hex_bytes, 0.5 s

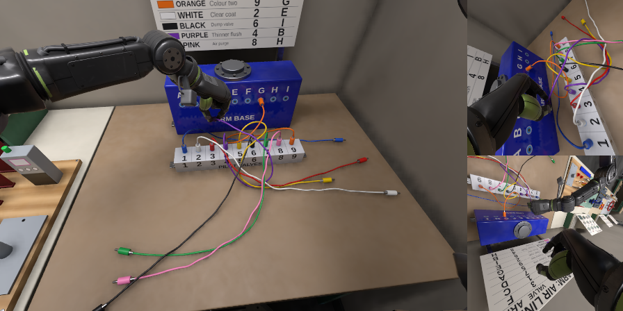R 99 27 544, -7 60 80, -70 54 -47, 15, tips 15 26 124, 15 69 126, 6 44 74, -10 40 66, -22 39 59. L -53 372 463, -12 98 16, -92 -5 -38, 1, tips 14 -36 124, 16 -58 126, 7 -45 63, -10 -42 56, -22 -42 51. Base. Head -6 49. Camera 505, 0 75 66, 100 0 0

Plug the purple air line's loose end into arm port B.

800800800800800800D7280080080080080080080080080080080080080080080078A8ED811A9F46A8A7FFF800800800800800800800800800800800800800800800800800800800800
